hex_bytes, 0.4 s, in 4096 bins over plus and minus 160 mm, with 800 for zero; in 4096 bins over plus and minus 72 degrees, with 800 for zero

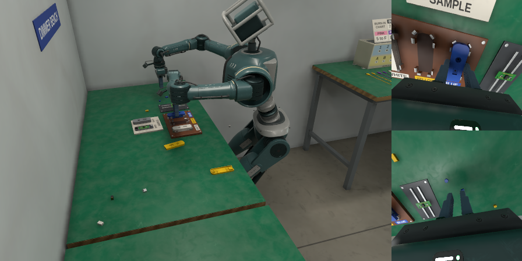R -229 670 1712, 0 100 1, -25 -1 97, 17. L -125 723 1449, 0 100 1, -26 0 97, 34. Base. Camera 1560, -1 50 87, 100 2 0

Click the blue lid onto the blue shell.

800800800800800800D7A7FF806865800800800C6B800800800
